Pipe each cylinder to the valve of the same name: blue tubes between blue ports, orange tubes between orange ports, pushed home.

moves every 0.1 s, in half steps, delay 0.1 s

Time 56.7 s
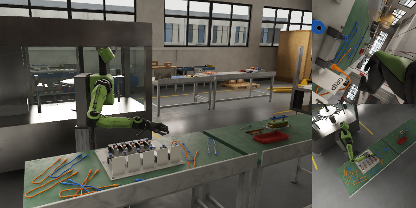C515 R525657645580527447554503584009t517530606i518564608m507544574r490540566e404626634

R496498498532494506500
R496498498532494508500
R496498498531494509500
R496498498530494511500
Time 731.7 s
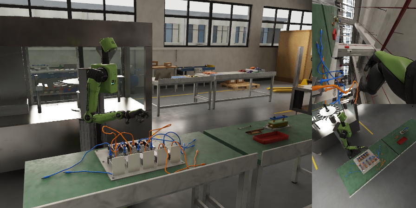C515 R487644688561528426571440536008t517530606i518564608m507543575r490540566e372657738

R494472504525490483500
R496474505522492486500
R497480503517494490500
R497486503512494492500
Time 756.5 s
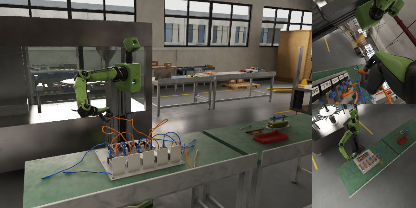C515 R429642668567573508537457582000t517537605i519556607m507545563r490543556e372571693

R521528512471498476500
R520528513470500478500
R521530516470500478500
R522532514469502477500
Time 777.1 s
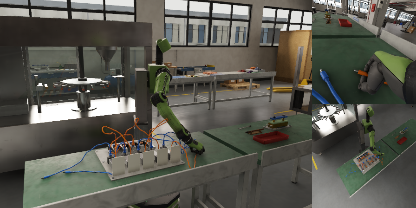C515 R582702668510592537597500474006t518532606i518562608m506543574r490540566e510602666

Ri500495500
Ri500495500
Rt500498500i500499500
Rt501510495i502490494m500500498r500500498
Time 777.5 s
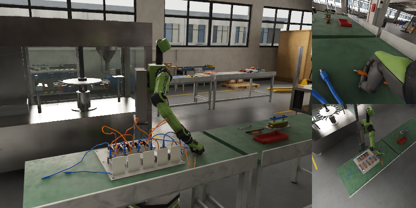C515 R582702668510592537597500474002t518534606i518558608m506543574r490540566e510602666

Rt502521487i504481486m500500497r500500497
Rt504527481i506476481m500500497r500500497
Rt503523484i505479484m500500497r500500497
Rt503525482i505477481m500500497r500500497
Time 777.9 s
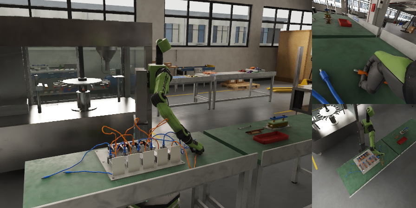C515 R582703668510592537597500474000t518536605i519557607m506543572r490540563e510602666

Rt502521486i505479485m500500497r500500497
Rt502519487i504481486m500500497r500500497
Rt503521485i505478484m500500497r500501497
Rt503524482i506477481m500500497r500501497
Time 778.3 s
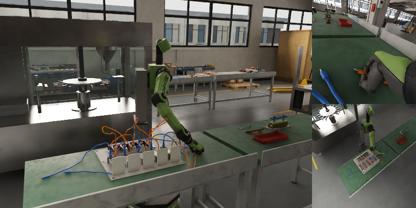C515 R581703668510592537597500474000t519537605i519556607m506544567r490540559e510602666

Rm500500497
Rr500501498
Rm500501498
R500496500501500503500
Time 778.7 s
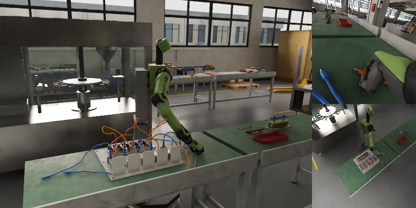C515 R581703668510592537597500474000t519537605i519557607m506544564r490542556e510602666

R500484500506496505500
R504470502509490509500t502520486i505479484m500501499r500501499
R511460505510482511500t501517489i504482488m500501498
R524454511507478510500t501513492i503486491m500501498r500501498
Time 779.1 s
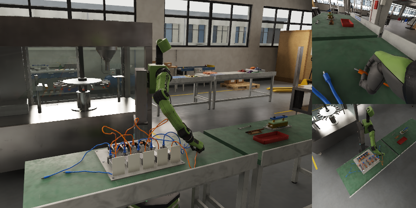C515 R582697668502590543598507482000t519537605i519556607m506545562r490543555e517594663

R540462518493478506500t500509495i502489494r500501499
R548476526479482504500r500501500
R544490524469488501500
R534498517466494498500m500500501r500500501
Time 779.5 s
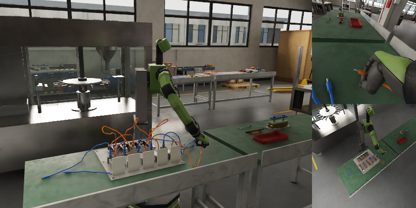C515 R591692672493595530599509494000t518536605i519556607m506546561r490544555e529585661

R526498511466496498500
R520496509466496498500
R516494509467496496500
R511490509467496496500
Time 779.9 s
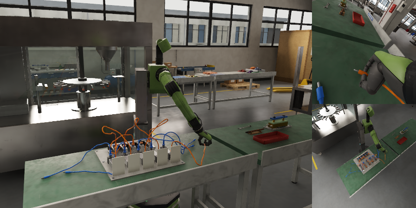C515 R596691673495600505600505495000t518536605i519556607m506546562r490544555e533582661

R509484509464494497500
R505480509463494499500
R502476510463492499500t501511494m500499501
R502472510465490500500t501513494i502487493
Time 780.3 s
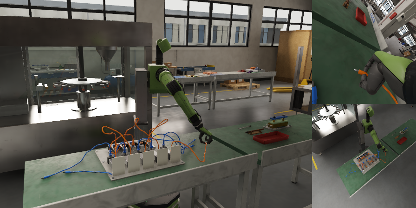C515 R597687674496597477600503499000t518536605i519556607m506545562r490544555e535581662

R502466510465490500500
R500462511464488502500t501515492i502485491
R501460513466486502500t502514493i500487492
R502456516468484503500
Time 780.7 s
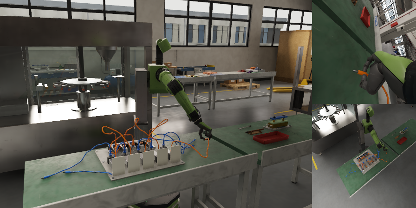C515 R598678676499588453600505508000t517536606i520556608m506545563r490544555e536580662

R503454519468482503500
R505450522470480504500
R506450525472476505500e498504499
R511450529474474504500e487514499
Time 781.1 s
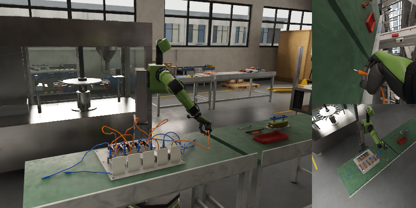C515 R599668679504577436598511519000t517536606i520556608m506545563r490544555e537579662

R513454534477472503500e483518499
R514458537480468504500e489516500
R516466542485466504500e487516499
R517474545489466504500e489516500
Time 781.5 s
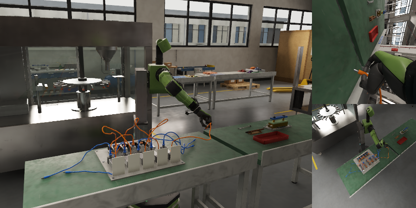C515 R603658688519565427589519541000t518536606i520556608m506545563r490544555e534583662

R516482549495464502500
R514488552497462503500
R509494552497462501500
R509498554501464498500
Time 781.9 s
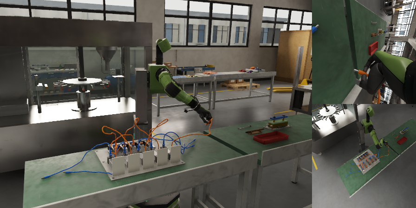C515 R606655697536563431576523560000t518536606i520556608m506545563r490544555e533584662

R505500557503464497500
R503502556505464498500
R501502557506462496500
R498504558506464496500e483520503
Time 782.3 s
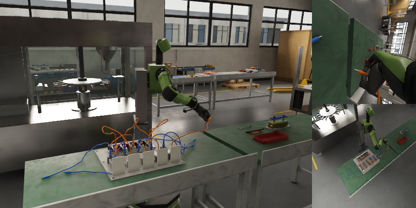C515 R608655710554564445557519579000t518536606i520556608m506545563r490544555e528591662

R494506558509464495500
R489506559510466493500
R488504552510470491500t503514493
R487504544510474491500
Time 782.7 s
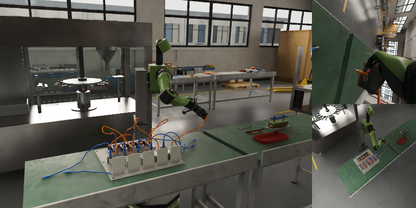C515 R607656723569563465536512593000t518536606i520556608m506545563r490544555e524596663

R487504534510480493500
R490504522506486496500
R495502511t501515492i502485490
Rt501518489i503483487
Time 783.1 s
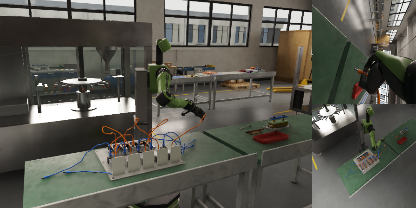C515 R605657730576562479523505597000t520536606i520556608m506545563r490544555e519600665

R501500503500500500500t502521487i504480485
Rt502523485i505478483
Rt502525482i506477480
Rt503527480i507475478
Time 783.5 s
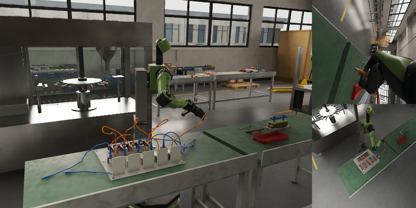C515 R605657731576561479523505597000t520536606i519556608m506545563r490544555e519601665

hold
Rt502527480
Ri507474478
hold
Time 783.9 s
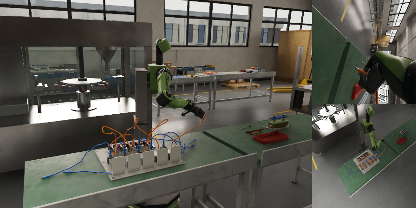C515 R605657731576561479523505597000t521537606i519556608m506545563r490544555e519601665

hold
hold
B496500494
B488500484
Rt501523483i506476480m500501499 B479501471
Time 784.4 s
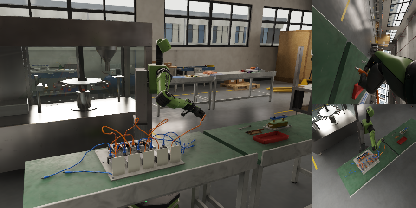C515 R602657728575562477525505597000t521537606i518556608m506545563r490544555e514600664

Rt500519487i505479484m500501498r499500499 B471501460
Rt499516491i504482488r499501498 B463502451
R496498500t498512494i503486491r500500499 B456502442
B451503434
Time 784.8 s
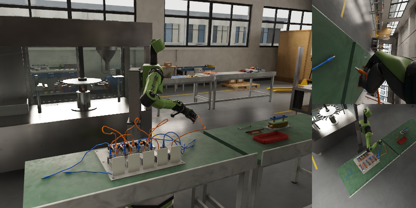C515 R576657713571562466539505592000t519536606i519556608m506546561r489544554e480600662

B448503429
Rt500513492m500500501r500500501 B445504426
B444504424
B445504425
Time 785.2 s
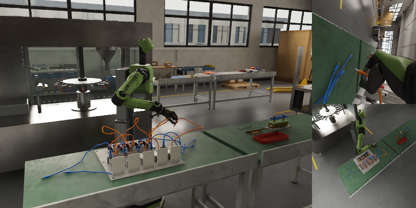C515 R540657698563562453557505582000t518536606i519556608m506546561r490544554e442600667

B447504429
R502500501 B450503434
R502500501500502500500 B455503440
B462502448
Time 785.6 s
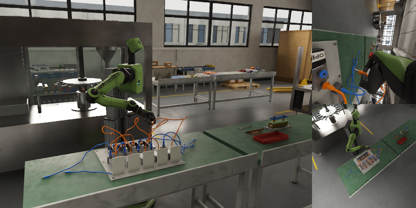C515 R497657692552562440573505568000t518536606i519556608m506546562r490544555e394600682

B469502458
B477501469
B486501481
B494501493
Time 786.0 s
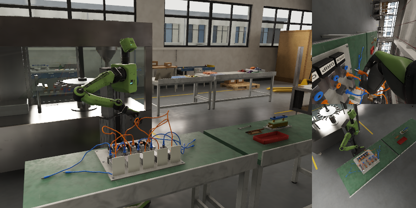C515 R472656692544561434581505558000t518536606i519556608m506546562r490544555e364601698

hold
R505500498
R502500501500498500500
hold
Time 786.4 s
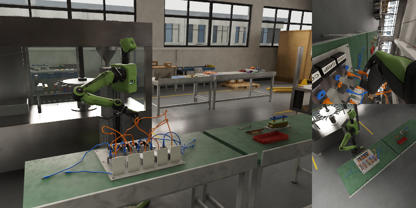C515 R473657692544562434581505558000t517536606i519556608m506546562r490544555e364601698

hold
hold
hold
B500500500
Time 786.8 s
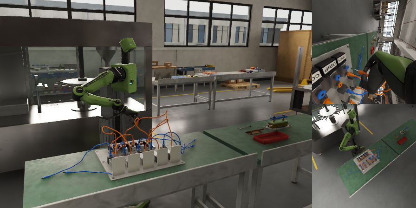C515 R472657692544562435581505559000t517536606i519556608m506546562r490544555e364600698

hold
hold
Rt503513493m500499501r500500501
R501500498
R500504480494504499500
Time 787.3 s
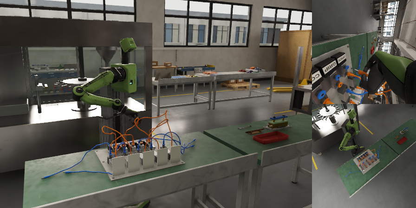C515 R472657692544562435581505559000t518536606i519556608m506545563r490544556e364600698

R502510461486506498500
R507514446481508494500
R513516440476510489500
R521514448475510487500
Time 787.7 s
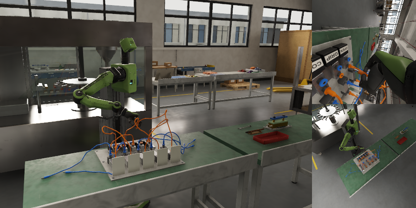C515 R473659681542550424585509553000t518536606i519556608m506545563r490544556e363612706

R529514460477508483500t502516490i504484488
R530520467476506485500t502519488i504481486
R529526469477506488500t503522486i505479483
R521534477481506494500t502518489i504482486m500501499r500500499
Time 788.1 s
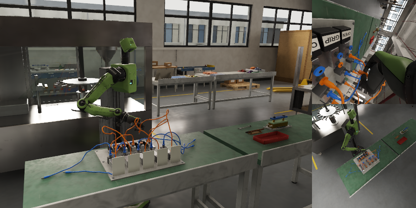C515 R479662673542534416588509547000t518536606i519556608m506545563r490544556e367628717

R514540484485506500500t501514493i503486490
R508536492488506503500t501513493
R503528497492504503500
R502516501i503486491
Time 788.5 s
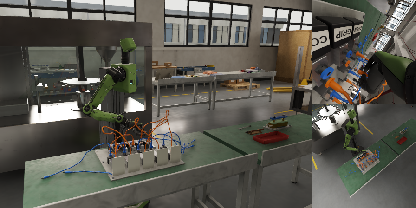C515 R481670670538524411590514542000t518536606i519556608m506546562r490544555e376641730

Rm500499501r500500501
hold
hold
hold
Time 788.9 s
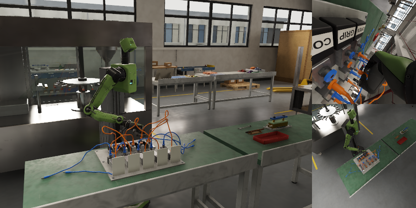C515 R481671670538524411590514542000t518536606i519556608m506545563r490544556e376642731

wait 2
R500500500501500498500
R500502500502498495500
R498506499504496491500
R497506501503496488500
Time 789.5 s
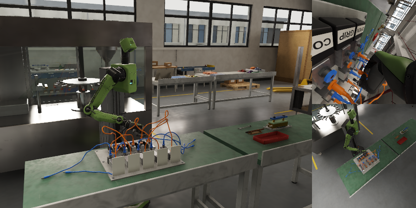C515 R481671670539524411590512543000t518536606i519556608m506545563r490544556e376642730

R499506502503496488500
R499506502504496491500
R499506502503498493500
R499508502
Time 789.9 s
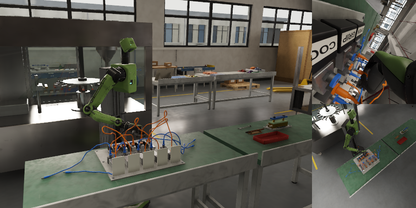C515 R481673670544523413589502546000t518536606i519556608m506545563r490544556e375641730

R500510500
R500512500500502500500
R502512501
R502512501500502500500
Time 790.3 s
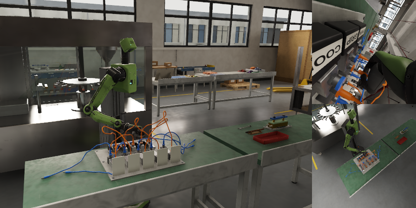C515 R481675670544523413589501545000t518536606i519556608m506545563r490544556e375642732

R500510500500502500500
R498512499
R498514499500502500500t502517490i504483487
R498514499t503520487i505480484
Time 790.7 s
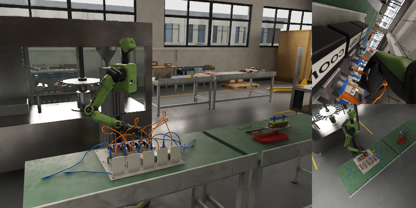C515 R481676670543522412590501544000t518536606i519556608m506545563r490544556e377643733

Rt504523485i506478482
Rt504525482i506476479
Rt505527480i507474477
hold
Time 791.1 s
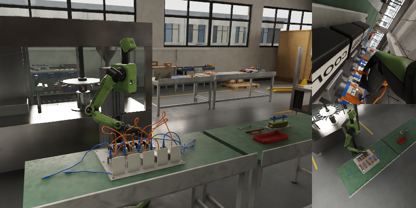C515 R481677670543522412590501544000t517536606i519556608m506545563r490544556e377644734

hold
R498508499i507474476
R496512498
R495516498
R495520498
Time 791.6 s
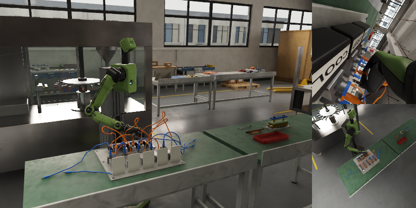C515 R481678670543522412590501544000t517537606i518556608m506545563r490544556e377644734

R493524497
hold
R493522497t506526479i507474477
hold
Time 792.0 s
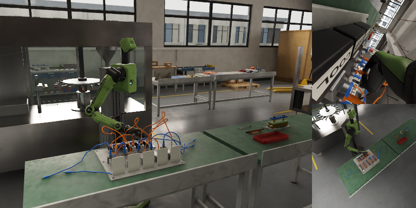C515 R481678670543521412590500544000t516537606i518557608m506545563r490544556e378644734

hold
R494514499501502503500
hold
hold
R496508498
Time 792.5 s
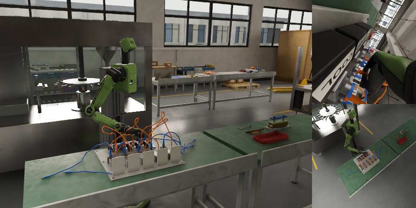C515 R481679670543522412590500544000t517538606i518557608m506545563r490544556e378644735

R498504499503502503500
R498502499
R498500499
hold
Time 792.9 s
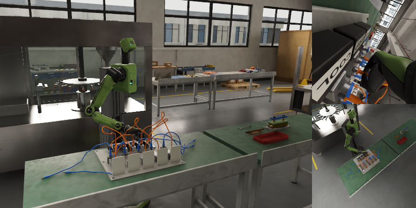C515 R481679670542523412590501543000t518538606i518557608m506545563r490544556e378644734

R499500502
Rt503525481i506475479
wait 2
Rt502521485i505478483m500501499r500500499
Rt503522483i506476481
